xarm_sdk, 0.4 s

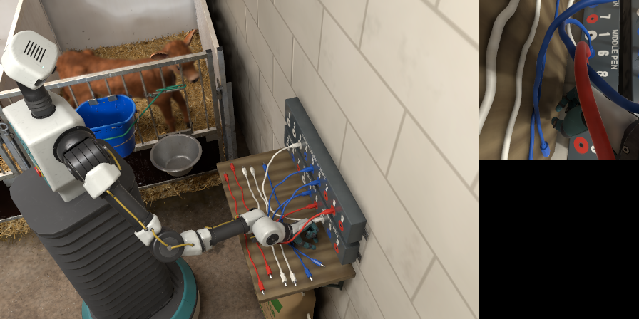R 499 -622 20, 32 -65 -69, 90 44 0, 5, tips 14 33 123, 16 61 125, 7 44 73, -10 41 65, -22 39 57. Base. Camera -161 -1123 1350, 40 54 -74, 76 -64 -5
arm.set_servo_cartesian([499.4, -621.7, 20.2, 179.9, 46.1, 116.3])
arm.set_gripper_position(42)
arm.move_thumb(13.8, 32.6, 123.4)
arm.move_index(15.6, 61.2, 125.0)
arm.move_middle(6.6, 43.5, 73.4)
arm.move_ring(-9.7, 41.1, 64.5)
arm.move_little(-21.9, 39.2, 57.3)
base.move(0.0, 0.0, 0.0)

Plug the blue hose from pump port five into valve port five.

arm.set_servo_cartesian([501.0, -621.2, 11.2, 179.9, 46.1, 116.3])
arm.set_gripper_position(77)
arm.move_thumb(14.9, 30.0, 123.9)
arm.move_index(14.9, 63.8, 125.6)
arm.move_middle(6.0, 44.1, 75.4)
arm.move_ring(-9.8, 40.1, 65.5)
arm.move_little(-20.8, 39.1, 58.7)
base.move(0.1, 0.0, 0.0)
